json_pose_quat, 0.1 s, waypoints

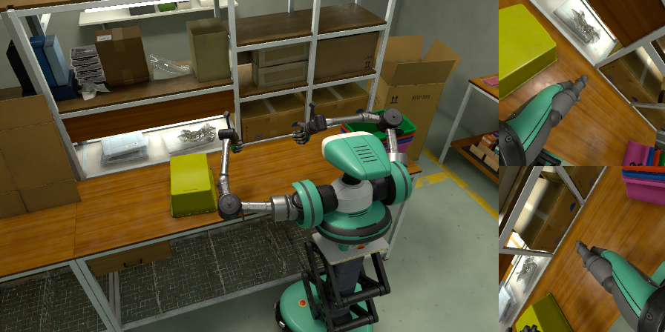R 490 99 316, 46 77 -43, 45 -62 -64, 0, tips 65 95 80, 23 80 104, 4 84 111, -13 78 106, -32 68 91. L 521 311 311, 23 -87 -44, -59 -48 64, 0, tips 64 -96 80, 23 -80 105, 4 -83 111, -13 -78 105, -32 -68 91. Base. Camera -893 697 1401, 73 -20 -65, -29 -96 -3
{"right": {"position": [0.490, 0.099, 0.316], "rotation": [0.421, -0.840, -0.105, -0.327], "gripper": 0.000, "thumb": [0.065, 0.095, 0.080], "index": [0.023, 0.080, 0.104], "middle": [0.004, 0.084, 0.111], "ring": [-0.013, 0.078, 0.106], "little": [-0.032, 0.068, 0.091]}, "left": {"position": [0.521, 0.311, 0.311], "rotation": [0.461, 0.820, -0.214, 0.262], "gripper": 0.000, "thumb": [0.064, -0.096, 0.080], "index": [0.023, -0.080, 0.105], "middle": [0.004, -0.083, 0.111], "ring": [-0.013, -0.078, 0.105], "little": [-0.032, -0.068, 0.091]}, "base": [0.000, 0.000, 0.000]}

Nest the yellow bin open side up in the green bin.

{"right": {"position": [0.490, 0.098, 0.316], "rotation": [0.421, -0.840, -0.104, -0.325], "index": [0.023, 0.079, 0.104], "middle": [0.004, 0.083, 0.111], "ring": [-0.013, 0.077, 0.106], "little": [-0.032, 0.068, 0.090]}, "left": {"rotation": [0.460, 0.823, -0.209, 0.260], "index": [0.023, -0.080, 0.104], "little": [-0.032, -0.067, 0.090]}, "base": [0.000, 0.081, 0.000]}
